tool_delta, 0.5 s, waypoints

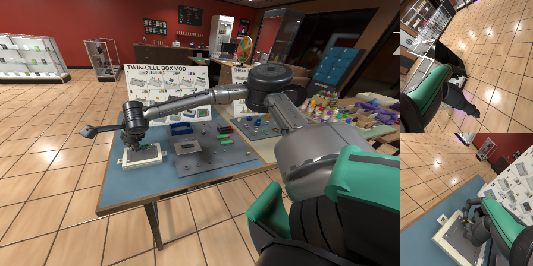R -220 364 375, -3 100 4, -56 -5 83, 0, tips 10 35 106, 26 54 107, 7 44 73, -10 41 65, -22 40 59. L -543 101 -4, 0 100 0, 95 0 -31, 96, tips 15 12 123, 21 -106 124, 4 -106 125, -13 -107 122, -28 -104 102. Base. Head -40 30. Camera 398, 5 59 81, 100 -9 0

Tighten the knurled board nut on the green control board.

R500500500t506504499i495495499m500500500r500500499l500500500 L500500500 B500500500
